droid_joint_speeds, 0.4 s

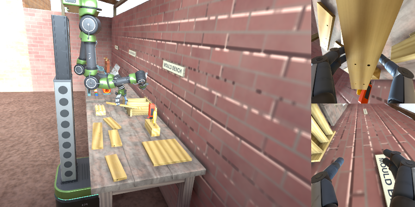R joints 16 -5 111 49 -93 -71, 511 -115 400, 44 90 1, 0 -1 100, 94, tips 0 -56 146, 12 55 147, -12 55 147. L joints -28 -17 104 -8 -61 -110, 348 20 144, -11 -49 -86, 82 45 -36, 68, tips 0 42 144, 12 -43 146, -12 -43 146. Torso joints 806. Base. Camera 13 -1671 745, 35 88 -31, 94 -34 8

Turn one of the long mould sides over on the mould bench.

[0.00, 0.00, 0.00, 0.00, 0.00, 0.00, 0.25, 0.000, 0.000, 0.000, 0.000, 0.000, 0.000, 0.000, 0.000, 0.000, -0.68, 0.28, -0.42, -0.78, -0.04, 0.45, 0.58, 0.000, 0.000, 0.000, 0.000, 0.000, 0.000, 0.000, 0.000, 0.000, 0.000, 0.000, 0.000, 0.000]
